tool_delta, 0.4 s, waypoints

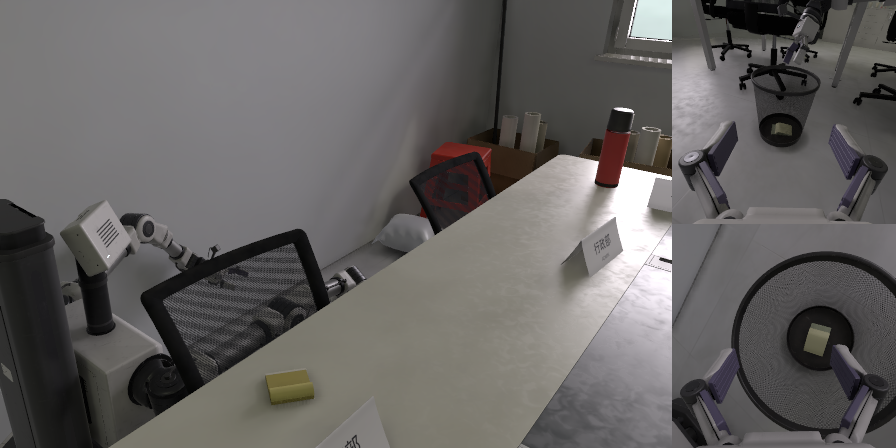R 17 1118 1709, -25 85 46, 96 29 -1, 96. L -319 1082 1842, 94 16 -31, -31 -5 -95, 96. Camera 1462, 1 42 91, 100 -2 0

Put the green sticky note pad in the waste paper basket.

R508483466509502498500 L501500500500500500500
